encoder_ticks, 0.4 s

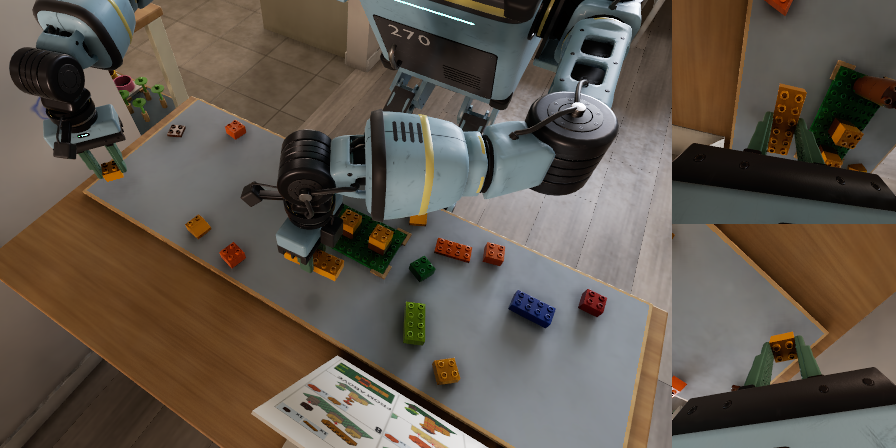R joints 129 44 -102 61 97 -83 -39, 646 -407 65, -1 -1 -100, 82 -58 0, 30. L joints 126 10 -94 69 91 -86 -27, 606 32 75, 1 0 -100, -100 -7 -1, 30. Torso joints 266. Base. Camera 877 240 660, -49 -29 -82, -53 85 1
3513,2548,887,2741,3147,1102,1610,30,3481,2161,979,2833,3087,1067,1744,30,266,0,0,2048

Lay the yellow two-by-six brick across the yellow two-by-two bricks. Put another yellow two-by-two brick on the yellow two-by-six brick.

3516,2549,887,2743,3147,1100,1611,0,3512,2273,994,3075,3102,1041,1847,0,264,0,0,2048
